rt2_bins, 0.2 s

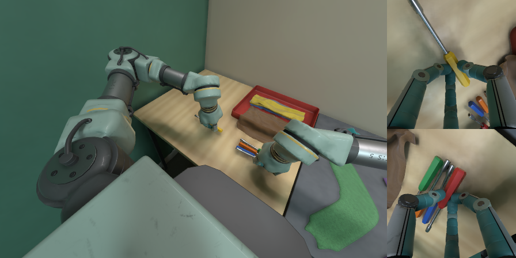R 408 -20 38, 29 1 -96, -95 -6 -29, 7, tips 0 -20 146, 6 5 146, -6 5 146. L 436 233 39, 30 -1 -96, 96 -1 30, 7, tips 0 19 147, 6 -6 147, -6 -6 147. Base. Camera 85 50 486, 49 41 -77, 64 -77 0

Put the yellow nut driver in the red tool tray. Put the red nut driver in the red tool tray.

0 128 128 128 128 128 128 255 128 128 128 128 128 128 128 128 128 128 127 128 128 128 128 255 128 128 128 128 128 128 128 128 128 128 128 128
